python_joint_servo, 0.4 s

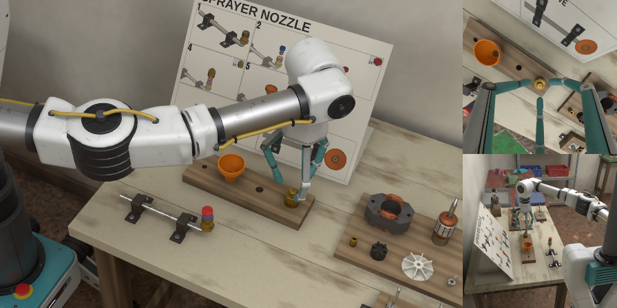R joints 97 -7 -84 39 -95 93 -136, 660 157 79, 0 0 -100, 100 3 0, 46, tips 0 -29 199, 25 15 200, -26 15 199. Torso joints 262. Camera 890 -743 1123, -26 64 -73, 91 42 5
arm.servo_j([1.687, -0.123, -1.468, 0.683, -1.654, 1.630, -2.374])
arm.gripper.move(0.046)
arm.move_thumb(0.000, -0.029, 0.199)
arm.move_index(0.025, 0.015, 0.200)
arm.move_middle(-0.026, 0.015, 0.199)
torso.move(0.262)

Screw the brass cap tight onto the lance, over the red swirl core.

arm.servo_j([1.643, -0.124, -1.487, 0.681, -1.671, 1.588, -2.375])
arm.gripper.move(0.036)
arm.move_thumb(0.000, -0.024, 0.198)
arm.move_index(0.018, 0.010, 0.198)
arm.move_middle(-0.018, 0.011, 0.198)
